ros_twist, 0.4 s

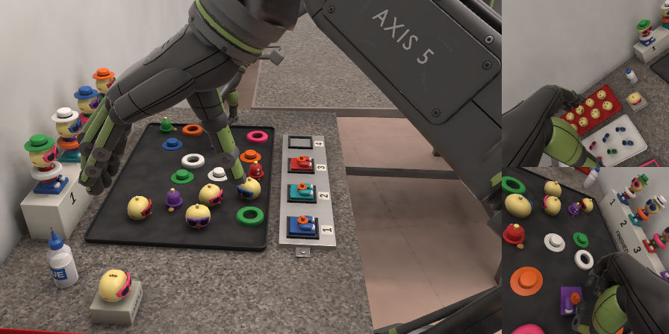R 536 -254 42, 0 0 -100, 64 77 0, 12, tips 17 28 107, 18 66 108, 7 44 74, -10 40 66, -21 39 59. L 498 308 303, 0 0 -100, -100 0 0, 96, tips 15 12 123, 21 -106 124, 4 -106 125, -13 -107 122, -28 -104 102. Base. Camera 398 653 530, 7 -84 -54, -100 -8 0

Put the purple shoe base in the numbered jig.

right_twist: {linear: {x: -0.001, y: -0.001, z: -0.051}, angular: {x: 0.00, y: 0.00, z: 0.00}}
right_gripper: {position: 0.005}
right_thumb: {thumb_x: 0.000, thumb_y: 0.015, thumb_z: 0.000}
right_index: {index_x: 0.000, index_y: -0.013, index_z: 0.000}
right_middle: {middle_x: 0.000, middle_y: 0.000, middle_z: 0.000}
right_ring: {ring_x: 0.000, ring_y: 0.000, ring_z: 0.000}
right_little: {little_x: 0.000, little_y: 0.000, little_z: 0.000}
left_twist: {linear: {x: 0.001, y: 0.000, z: 0.000}, angular: {x: 0.00, y: 0.00, z: 0.00}}
left_gripper: {position: 0.096}
left_thumb: {thumb_x: 0.000, thumb_y: 0.000, thumb_z: 0.000}
left_index: {index_x: 0.000, index_y: 0.000, index_z: 0.000}
left_middle: {middle_x: 0.000, middle_y: 0.000, middle_z: 0.000}
left_ring: {ring_x: 0.000, ring_y: 0.000, ring_z: 0.000}
left_little: {little_x: 0.000, little_y: 0.000, little_z: 0.000}
cmd_vel: {linear: {x: 0.000, y: 0.000}, angular: {z: 0.000}}
